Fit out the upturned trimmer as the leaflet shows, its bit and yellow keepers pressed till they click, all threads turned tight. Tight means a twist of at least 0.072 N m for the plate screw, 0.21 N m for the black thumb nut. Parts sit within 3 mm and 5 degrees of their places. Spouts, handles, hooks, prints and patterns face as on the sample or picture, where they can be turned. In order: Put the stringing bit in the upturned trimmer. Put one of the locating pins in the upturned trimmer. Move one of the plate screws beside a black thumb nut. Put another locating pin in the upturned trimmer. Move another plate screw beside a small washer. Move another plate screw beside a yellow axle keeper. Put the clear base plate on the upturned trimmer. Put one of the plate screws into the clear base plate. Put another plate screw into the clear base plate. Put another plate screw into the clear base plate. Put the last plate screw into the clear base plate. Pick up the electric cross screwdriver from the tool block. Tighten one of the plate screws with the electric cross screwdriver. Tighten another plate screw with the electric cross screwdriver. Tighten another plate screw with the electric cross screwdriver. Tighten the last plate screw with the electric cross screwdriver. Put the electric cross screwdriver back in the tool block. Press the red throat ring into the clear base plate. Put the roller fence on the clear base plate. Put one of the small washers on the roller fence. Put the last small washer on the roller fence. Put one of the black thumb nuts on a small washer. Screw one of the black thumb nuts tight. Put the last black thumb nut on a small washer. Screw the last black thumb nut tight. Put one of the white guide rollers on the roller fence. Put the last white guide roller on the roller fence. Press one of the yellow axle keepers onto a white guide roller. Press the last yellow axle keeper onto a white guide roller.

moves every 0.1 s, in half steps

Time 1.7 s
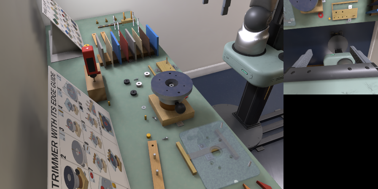C541 R562579452500600500467500594110e632518509

hold
R500494500
R500482500e500482500
R500466500e500464500
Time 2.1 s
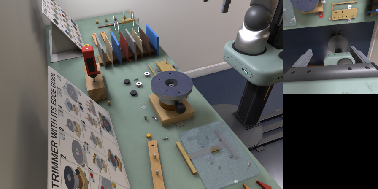C541 R562576452500600500467500594110e632517509

R500454500e500458500
R500450500e500460500
R500456500e500460500
R500462500e500460500
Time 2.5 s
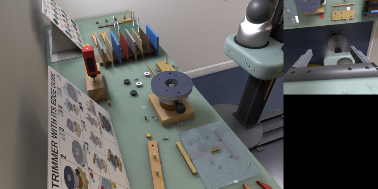C541 R562565452500600500467500594110e632507509

R500466500e500460500
R500478500e500464500
R500492500
hold
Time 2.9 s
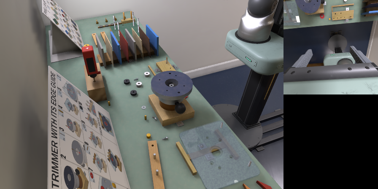C541 R562562452500600500467500594110e632500509

hold
hold
hold
B503500500
B513500500
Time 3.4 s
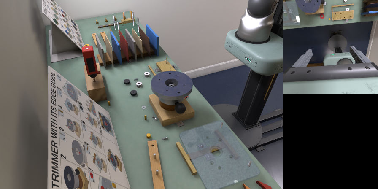C541 R561561452500600500467500594110e632501509

B525500501
B529500501
B521500500
hold
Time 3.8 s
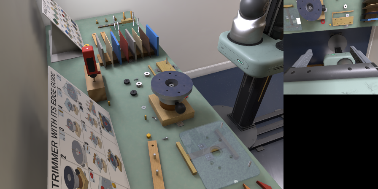C541 R551562448500600500466500594110e622501506

hold
hold
hold
hold
hold
